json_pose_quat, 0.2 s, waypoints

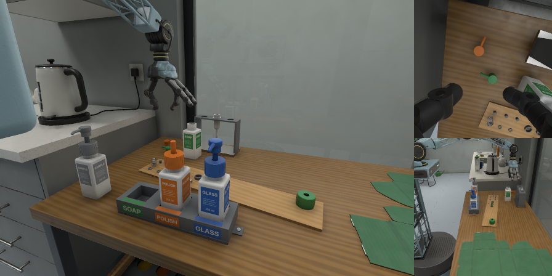R 881 276 192, -1 -1 -100, 13 -99 1, 53, tips 0 -39 175, 30 125 157, 0 37 178, -30 124 157. Base. Camera 130 -193 339, 89 33 -32, 35 -94 0
{"arm": {"position": [0.881, 0.276, 0.192], "rotation": [0.004, 0.998, 0.067, -0.004], "gripper": 0.053, "thumb": [0.000, -0.039, 0.175], "index": [0.030, 0.125, 0.157], "middle": [0.000, 0.037, 0.178], "ring": [-0.030, 0.124, 0.157]}, "base": [0.000, 0.000, 0.000]}

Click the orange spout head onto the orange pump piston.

{"arm": {"position": [0.904, 0.290, 0.142], "rotation": [-0.003, 0.998, 0.061, 0.002], "gripper": 0.054, "middle": [0.000, 0.038, 0.178]}}
